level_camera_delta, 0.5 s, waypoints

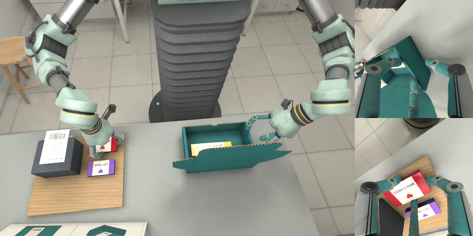R -246 671 244, 0 100 0, 58 0 -81, 61, tips 0 -39 146, 31 18 146, -34 21 146. L 275 620 251, -48 88 -5, 87 48 9, 58, tips 0 37 146, 32 -19 147, -32 -19 147. Base. Camera 697, 1 89 46, 100 -1 0

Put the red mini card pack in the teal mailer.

R500463499500499500485t500514497i486492496m515488495 L500505500500500499498t500500500i499504500m500501500 B500500500
